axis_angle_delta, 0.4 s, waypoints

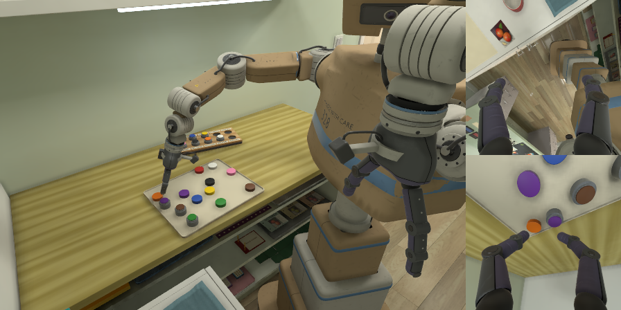R 580 -204 79, 34 -2 -94, 7 100 0, 47, tips 0 -32 146, 0 32 147. L 225 343 369, 0 0 -100, 0 -100 0, 126, tips 0 75 146, 0 -74 147. Base. Camera 465 595 661, -13 -84 -52, -98 17 -3

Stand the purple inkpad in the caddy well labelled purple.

right position: 0.3 2.4 -2.1; rotation: -0.04 0.07 1.00 2.9; thumb: 0.0 0.1 0.0; index: 0.0 0.0 0.0
left position: 0.0 0.0 0.0
base: 0.0 0.0 0.0
